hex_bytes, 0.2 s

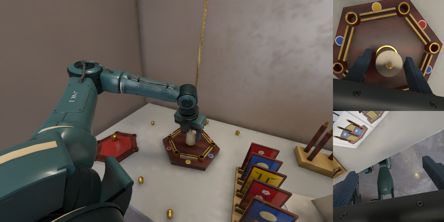R 383 254 -33, 0 100 -1, 71 0 -71, 110. L 106 352 427, 19 94 27, 80 0 -60, 56. Base. Head 45 29. Camera 432, 0 49 87, 100 0 0

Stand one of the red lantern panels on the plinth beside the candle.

80080080080080080000081D8007AA8008008007E1800800800800800
